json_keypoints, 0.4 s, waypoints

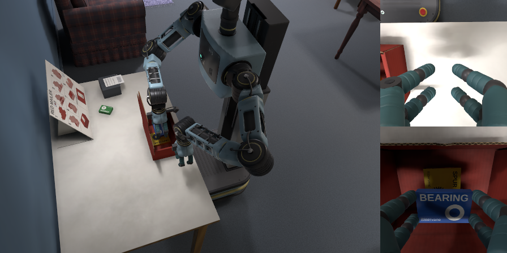R 342 38 730, 0 0 -100, 2 100 0, 69, tips 19 -41 131, 19 43 131, -19 43 131, -19 -42 131. L 295 247 757, 0 0 -100, 1 100 0, 21, tips 18 19 131, 19 -19 131, -19 -19 131, -19 19 131. Base. Camera 539 873 1839, -24 -57 -79, -94 33 5
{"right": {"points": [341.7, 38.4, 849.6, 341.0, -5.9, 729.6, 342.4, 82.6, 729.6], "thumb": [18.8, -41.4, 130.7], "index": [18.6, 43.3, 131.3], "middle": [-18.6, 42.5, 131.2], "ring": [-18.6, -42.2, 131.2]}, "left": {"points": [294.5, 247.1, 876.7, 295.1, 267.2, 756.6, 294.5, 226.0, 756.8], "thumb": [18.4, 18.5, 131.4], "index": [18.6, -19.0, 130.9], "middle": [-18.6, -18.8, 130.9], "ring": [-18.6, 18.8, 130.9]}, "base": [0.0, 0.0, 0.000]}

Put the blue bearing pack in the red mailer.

{"right": {"points": [340.5, 37.0, 791.7, 340.0, 0.3, 671.7, 341.1, 73.9, 671.8], "thumb": [18.8, -35.9, 130.7], "index": [18.6, 34.8, 130.8], "middle": [-18.6, 34.0, 130.7], "ring": [-18.6, -34.2, 130.7]}, "left": {"points": [294.5, 247.3, 876.7, 295.1, 267.6, 756.6, 294.6, 225.8, 756.8], "thumb": [18.4, 18.7, 131.5], "index": [18.6, -19.3, 131.0], "middle": [-18.6, -19.4, 131.1], "ring": [-18.6, 18.7, 131.3]}, "base": [-0.1, 0.2, 0.000]}
